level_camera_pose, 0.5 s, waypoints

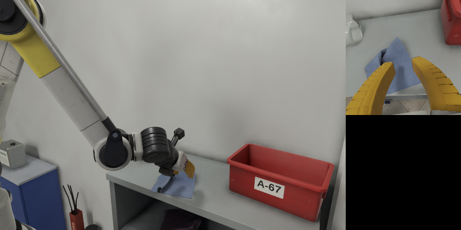R 34 410 734, 32 67 67, 90 0 -43, 36. Camera 493, 0 27 96, 100 1 0
R509603433532567567590500457036

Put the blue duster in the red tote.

R513620440532567567590500457036
